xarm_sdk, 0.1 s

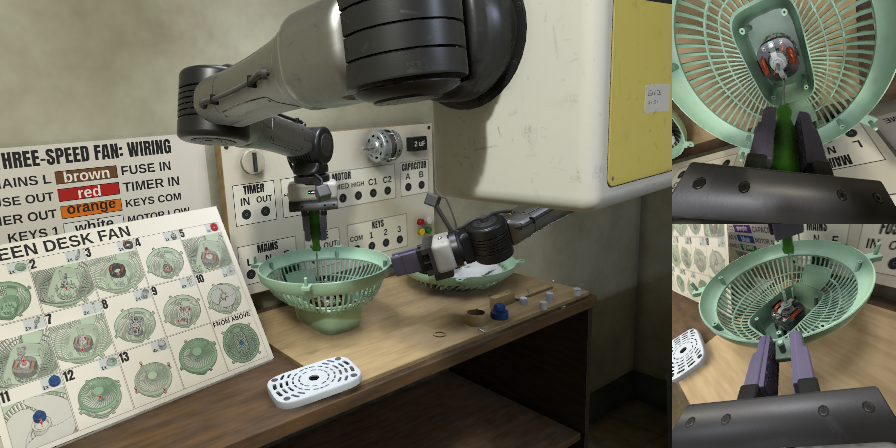R 435 -139 133, 74 62 -26, 64 -77 0, 16. L 575 -46 190, 0 0 -100, 58 81 0, 19. Base. Camera -314 591 431, 77 -60 -20, -62 -78 -6
right.set_servo_cartesian([434.9, -139.0, 132.6, -179.8, -74.7, 39.9])
right.set_gripper_position(142)
left.set_servo_cartesian([575.5, -46.0, 190.5, 179.8, -0.1, 144.3])
left.set_gripper_position(176)
base.move(0.0, 0.0, 0.0)

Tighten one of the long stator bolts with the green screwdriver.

right.set_servo_cartesian([434.8, -138.8, 132.6, -179.9, -74.8, 40.1])
right.set_gripper_position(81)
left.set_servo_cartesian([575.5, -47.0, 193.5, 179.8, -0.1, 158.8])
left.set_gripper_position(107)
